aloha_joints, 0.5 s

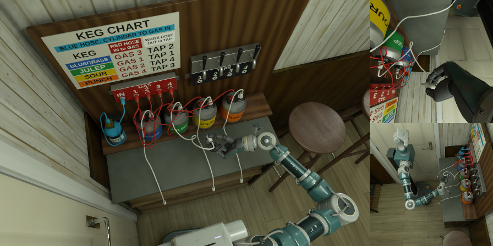R joints 42 68 -50 109 -44 51 -42, 493 -101 1098, 41 89 20, -36 36 -86, 8, tips 14 33 124, 23 57 125, 6 55 125, -10 43 56, -22 42 51. Torso joints 760. Base. Camera 129 40 2057, 42 -5 -91, -11 -99 0
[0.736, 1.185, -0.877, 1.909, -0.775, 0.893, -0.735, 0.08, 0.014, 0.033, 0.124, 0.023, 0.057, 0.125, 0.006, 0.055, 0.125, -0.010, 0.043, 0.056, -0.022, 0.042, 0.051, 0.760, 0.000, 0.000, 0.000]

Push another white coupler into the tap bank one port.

[0.976, 0.987, -0.895, 1.617, -1.026, 1.021, -0.816, 0.00, 0.016, 0.049, 0.119, 0.022, 0.047, 0.122, 0.005, 0.047, 0.121, -0.011, 0.042, 0.056, -0.022, 0.042, 0.051, 0.759, 0.000, 0.000, 0.000]
